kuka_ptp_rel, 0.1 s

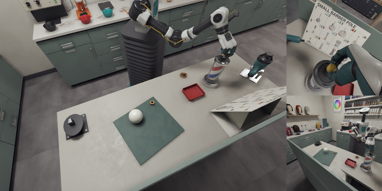R joints 58 -7 81 -20 -101 36, 641 -217 282, 14 17 -98, 78 -62 0, 16, tips 15 30 124, 24 62 125, 7 60 125, -10 43 56, -22 42 51. Torso joints 370. Base. Camera 503 -1049 841, -28 50 -82, 90 44 -4

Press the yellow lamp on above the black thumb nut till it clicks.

PTP_REL {A1 -0.30, A2 -0.04, A3 0.09, A4 -0.03, A5 0.19, A6 0.05}
GRIP(0.0)
SET_thumb({thumb_x 0.5, thumb_y 3.6, thumb_z -2.5})
SET_index({index_x 0.0, index_y -2.0, index_z -1.0})
SET_middle({middle_x 0.0, middle_y -2.0, middle_z -1.5})
